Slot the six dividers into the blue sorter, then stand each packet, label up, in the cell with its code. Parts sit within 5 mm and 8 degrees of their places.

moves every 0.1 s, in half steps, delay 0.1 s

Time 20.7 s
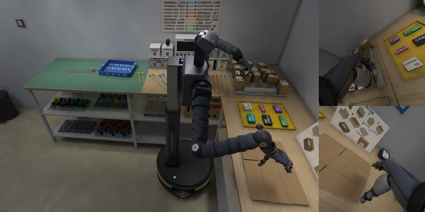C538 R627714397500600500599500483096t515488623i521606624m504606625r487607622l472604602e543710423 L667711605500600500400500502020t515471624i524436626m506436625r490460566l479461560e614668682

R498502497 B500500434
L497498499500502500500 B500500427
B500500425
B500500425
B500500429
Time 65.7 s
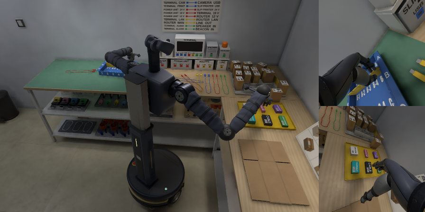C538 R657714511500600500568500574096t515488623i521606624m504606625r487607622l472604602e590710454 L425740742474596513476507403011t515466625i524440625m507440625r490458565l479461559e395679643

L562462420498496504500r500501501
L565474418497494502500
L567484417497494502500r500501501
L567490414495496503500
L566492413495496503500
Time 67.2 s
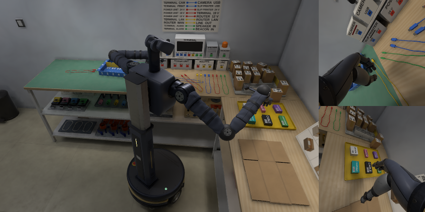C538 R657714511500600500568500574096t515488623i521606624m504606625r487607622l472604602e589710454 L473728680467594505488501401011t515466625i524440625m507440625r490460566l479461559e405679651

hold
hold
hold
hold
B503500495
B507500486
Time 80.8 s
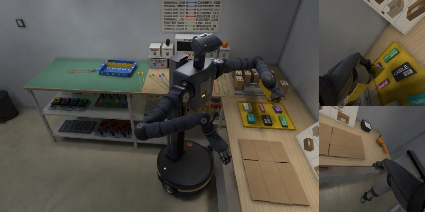C538 R570714420500600500574500432096t515488623i521606624m504606625r487607622l472604602e474688438 L691721538505594533401501511000t515459624i523447625m507447625r490457556l478458551e682678603

L411496470e507432435
L432498481e503450451
L456500489e500468465
L479500496e499482482
hold
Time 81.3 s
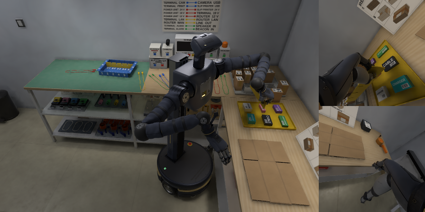C538 R570714420500600500574500432096t515488623i521606624m504606625r487607622l472604602e475689438 L675721533505594534401501511000t515459624i523447625m507447625r490457556l478458551e683667592

hold
hold
L500498500i498510496
L500494500e497486499
L500492500e496480498
L500494500e497480499
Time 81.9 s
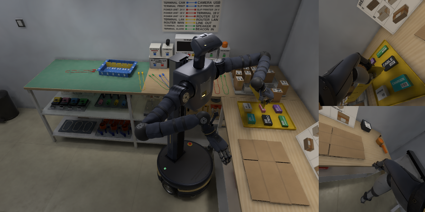C538 R570714420500600500574500432096t515488623i521606624m504606625r487607622l472604602e475689438 L675720533504594534401500511000t515459624i524446625m507447625r490457556l478458551e683664592

L500496500
hold
hold
hold
B500500504
B500500511
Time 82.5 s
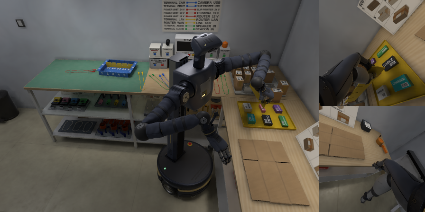C538 R571714420500600500574500433096t515488623i521606624m504606625r487607622l472604602e475689438 L675719533504594534401500510000t515459624i524446625m507447625r490457556l478458551e682663592

Lm498515491 B500500520
B500500527
R503498501 Lm499514492 B500500535
Re497482499 L501500502m501511494 B500500542
R501500502 B500500549
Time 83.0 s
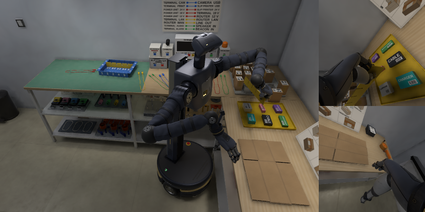C538 R585714423500600500581500441096t515488623i521606624m504606625r487607622l472604602e488687431 L677719547500594534400500500000t515459624i523446625m503448625r490457556l478458551e678663606

L499500503m503510494 B500500555
R501500502 B500500561
Lm501512493 B500500566
R501498502 L501500502t501476489m497514491 B500500571
B500500576
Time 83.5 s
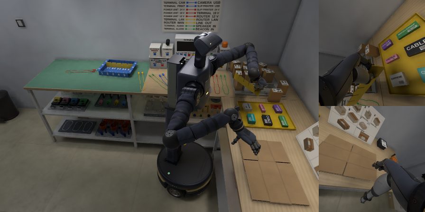C538 R615714435500600500592500461096t515488623i521606624m504606625r487607622l472604602e518686420 L676719576493594533403500477000t517459624i524446625m509448625r490457556l478458551e663663634

B500500579
R501500502 B500500582
B500500584
B500500585
L498500501 B500500585
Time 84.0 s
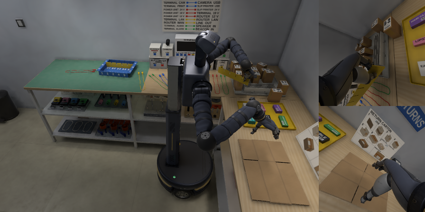C538 R648714460500600500600500490096t515488623i521606624m504606625r487607622l472604602e560684416 L664719613483594529414500449000t517459624i524446625m509448625r490457556l478458551e634663664

B500500585
B501500585
B501500583
B500500580
B500500577
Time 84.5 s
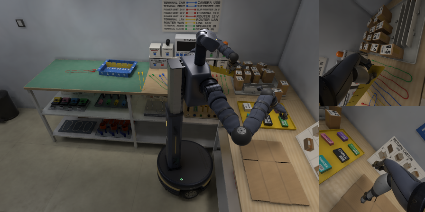C538 R673714494500600500598500521096t515488623i521606624m504606625r487607622l472604602e602684426 L641720645475594523434500425000t517459624i524446625m509448625r490457556l478458551e597663685

B500500573
B500500568
B500500563
R499500498 B500500557
L502498499 B500500551
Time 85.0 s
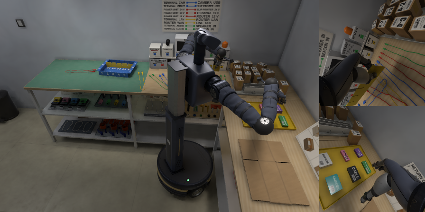C538 R684714526500600500590500544096t515488623i521606624m504606625r487607622l472604602e633685442 L617719664470594516454500411000t517459624i524446625m509448625r490457556l478458551e564663692

R499500498 B500500544
B500500537
B500500529
R501500497 B500500522
L501500497 B500500514
